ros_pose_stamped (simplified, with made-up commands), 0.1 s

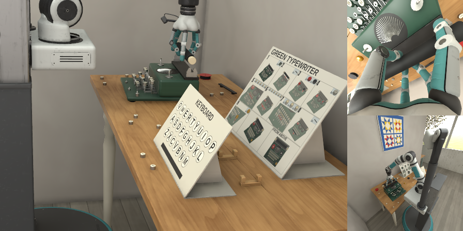R 540 132 157, 0 0 -100, 100 -8 0, 26, tips 0 -22 145, 89 -29 145, 12 17 145, -12 16 145, -90 -29 145. Base. Camera -56 -1742 580, 27 90 -33, 96 -27 7
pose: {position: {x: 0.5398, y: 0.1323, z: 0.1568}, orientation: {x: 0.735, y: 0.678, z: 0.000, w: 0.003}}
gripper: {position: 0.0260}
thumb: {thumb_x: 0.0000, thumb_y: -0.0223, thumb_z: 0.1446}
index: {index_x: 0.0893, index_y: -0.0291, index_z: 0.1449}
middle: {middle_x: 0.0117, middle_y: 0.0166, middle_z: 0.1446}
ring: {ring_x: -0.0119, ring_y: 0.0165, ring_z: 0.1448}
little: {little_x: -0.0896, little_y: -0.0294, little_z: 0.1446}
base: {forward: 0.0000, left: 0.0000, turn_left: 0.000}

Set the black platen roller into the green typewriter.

pose: {position: {x: 0.5404, y: 0.1297, z: 0.1518}, orientation: {x: 0.735, y: 0.678, z: 0.000, w: 0.003}}
gripper: {position: 0.0113}
thumb: {thumb_x: 0.0000, thumb_y: -0.0001, thumb_z: 0.1311}
index: {index_x: 0.0897, index_y: -0.0290, index_z: 0.1450}
middle: {middle_x: 0.0053, middle_y: -0.0002, middle_z: 0.1348}
ring: {ring_x: -0.0057, ring_y: -0.0014, ring_z: 0.1348}
little: {little_x: -0.0893, little_y: -0.0292, little_z: 0.1447}
